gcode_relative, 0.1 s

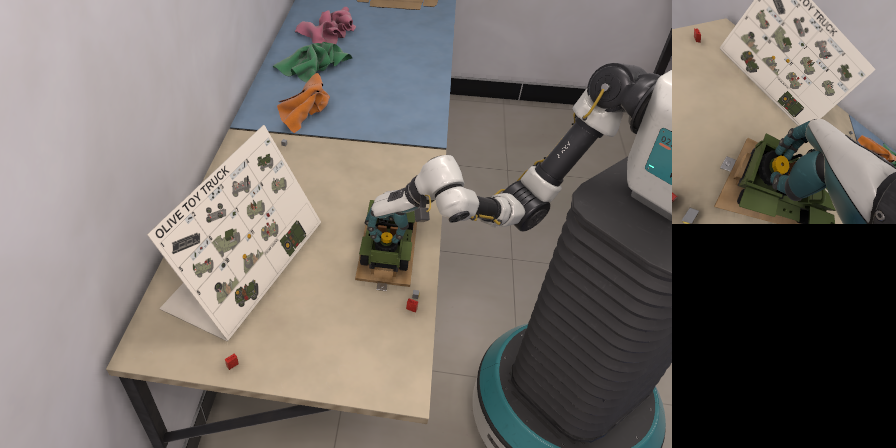R 498 -354 891, 0 0 -100, 60 -80 0, 25, tips 15 27 124, 24 66 125, 6 67 125, -9 40 62, -21 39 56. Base. Camera 1146 373 1877, -41 -59 -70, -82 58 -1

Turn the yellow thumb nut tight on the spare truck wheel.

G91 G1 X-0.3 Y-0.5 Z0.0 A0.0 B0.1 C9.3 S26.7
M100 (thumb) -0.2 -1.0 0.0
M100 (index) -0.4 1.1 -0.1
